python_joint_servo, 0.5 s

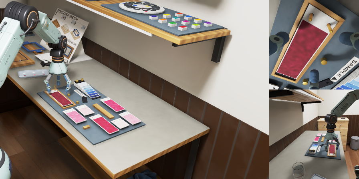R joints -39 31 91 -7 52 36, 409 333 54, 0 -2 -100, 99 12 0, 86, tips 0 -51 146, 44 26 146, -44 26 147. Torso joints 274. Base. Camera -144 -1111 833, 53 72 -44, 83 -54 10
arm.servo_j([-0.678, 0.548, 1.594, -0.130, 0.908, 0.632])
arm.gripper.move(0.086)
arm.move_thumb(0.000, -0.051, 0.146)
arm.move_index(0.044, 0.026, 0.146)
arm.move_middle(-0.044, 0.026, 0.147)
torso.move(0.274)
base.move(0.000, 0.000, 0.000)

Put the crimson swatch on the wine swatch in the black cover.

arm.servo_j([-0.487, 0.445, 1.715, -0.108, 0.873, 0.430])
